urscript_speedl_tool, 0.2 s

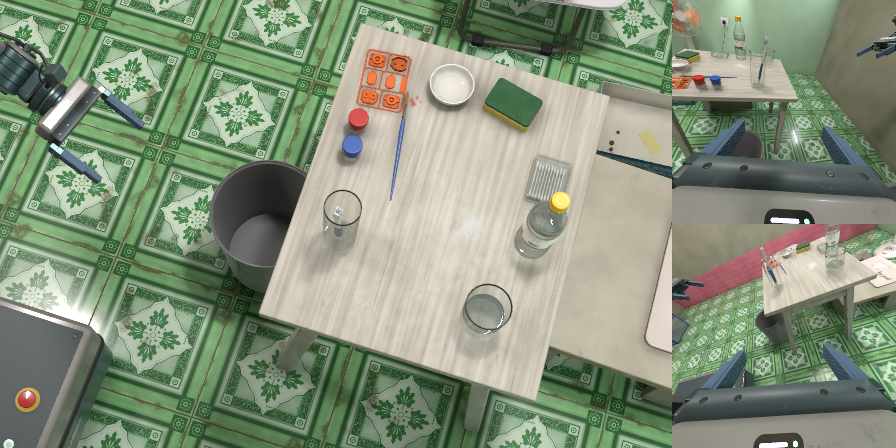R -63 1479 68, 19 55 81, 90 24 -37, 110. L -306 1514 671, 78 38 -50, -51 -9 -86, 110. Camera 2194, 4 94 34, 100 -4 0

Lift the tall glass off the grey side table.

speedl(in_tool([-0.069, 0.021, 0.046, 0.00, 0.00, 0.00]), a=5) # right
rq_move(0) # right
speedl(in_tool([-0.082, -0.008, 0.034, 0.00, 0.00, 0.00]), a=5) # left
rq_move(0) # left
